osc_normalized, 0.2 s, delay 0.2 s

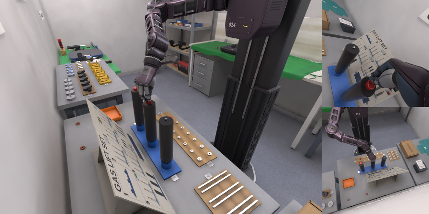R 556 -1 254, 1 1 -100, 88 48 2, 0, tips 13 44 103, 20 45 106, 4 44 104, -8 34 51, -18 33 46. Base. Camera 784 490 561, -42 -73 -54, -86 51 -2

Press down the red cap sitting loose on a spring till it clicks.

[-0.006, -0.002, 0.094, 0.000, 0.000, 0.000, 1.00, 0.000, -0.007, -0.001, -0.001, -0.009, -0.004, -0.001, -0.010, -0.005, 0.000, 0.000, 0.000, -0.002, -0.001, 0.006, 0.000, 0.000, 0.000]
